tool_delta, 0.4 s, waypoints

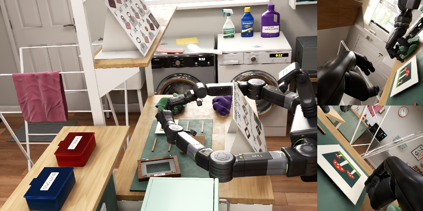R -27 934 1810, -46 89 5, -88 -44 -18, 0, tips 22 44 81, 18 48 125, 6 43 75, -10 40 66, -23 39 60. L -56 868 1626, -37 61 70, -5 75 -66, 32, tips 15 -22 125, 24 -69 125, 6 -69 125, -10 -40 66, -21 -39 60. Base. Camera 975, -4 43 90, 100 9 0

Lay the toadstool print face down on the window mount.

R500500500t500500500i500500500m500500500r500500501l500500500 L514505528503504505495t500494499i500502500m500502499r500500500l500499499 B500500500
